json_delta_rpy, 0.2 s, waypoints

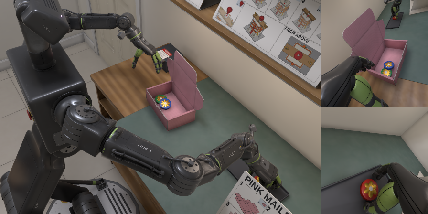R 578 -482 825, 0 1 -100, 59 -81 -1, 69, tips 15 5 124, 23 89 126, 6 89 125, -10 41 66, -22 39 59. L 458 176 954, -18 -17 -97, -69 72 0, 96, tips 15 11 123, 21 -104 124, 4 -105 126, -13 -106 122, -28 -104 103. Base. Camera -70 -857 1893, 35 60 -72, 86 -51 -1

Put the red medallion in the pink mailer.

{"right": {"position": {"x": -1.0, "y": 0.3, "z": -10.7}, "rotation": {"roll": 0.0, "pitch": -0.1, "yaw": 0.0}, "thumb": {"thumb_x": -0.1, "thumb_y": -0.3, "thumb_z": 0.0}, "index": {"index_x": 0.0, "index_y": 0.4, "index_z": 0.0}, "middle": {"middle_x": 0.1, "middle_y": 0.1, "middle_z": 0.0}, "ring": {"ring_x": -0.1, "ring_y": 0.1, "ring_z": -0.5}, "little": {"little_x": 0.5, "little_y": 0.5, "little_z": -0.4}}, "left": {"position": {"x": -0.3, "y": 0.0, "z": 0.3}, "rotation": {"roll": -0.1, "pitch": 0.0, "yaw": 0.0}, "thumb": {"thumb_x": 0.0, "thumb_y": 0.1, "thumb_z": 0.0}, "index": {"index_x": 0.0, "index_y": -0.6, "index_z": -0.2}, "middle": {"middle_x": 0.0, "middle_y": 0.0, "middle_z": -0.1}, "little": {"little_x": -0.2, "little_y": -0.8, "little_z": -0.2}}, "base": {"forward": -0.1, "left": 0.0, "turn_left": 0.0}}
